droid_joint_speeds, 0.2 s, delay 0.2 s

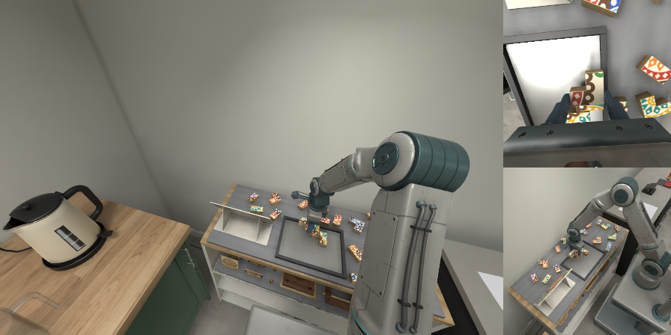R joints 6 36 17 113 -18 34 -65, 523 63 876, 0 0 -100, 100 -3 0, 58. Torso joints 532. Base. Camera 6 174 1555, 75 22 -62, 28 -96 0

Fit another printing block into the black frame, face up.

[-0.01, 0.06, -0.03, 0.01, -0.03, -0.07, 0.01, 0.56, 0.000, 0.000, 0.000, 0.00]
